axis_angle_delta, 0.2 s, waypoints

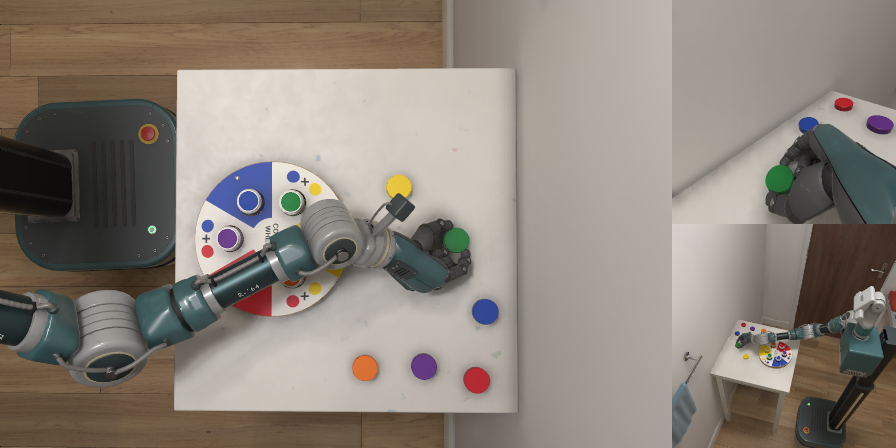R 739 -171 14, 60 35 -72, 50 -87 0, 21, tips 16 21 125, 15 70 125, 6 44 73, -10 40 65, -22 39 59. Camera 589 -172 1052, -2 3 -100, 100 -4 -3

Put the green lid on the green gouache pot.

position: -0.1 0.0 1.1; rotation: -0.37 0.92 -0.14 0.1; gripper: 0.5; thumb: 0.0 1.1 -0.2; index: 0.2 -1.1 -0.2; middle: 0.1 0.0 -0.3; ring: 0.0 0.0 -0.3; little: 0.1 0.1 -0.3
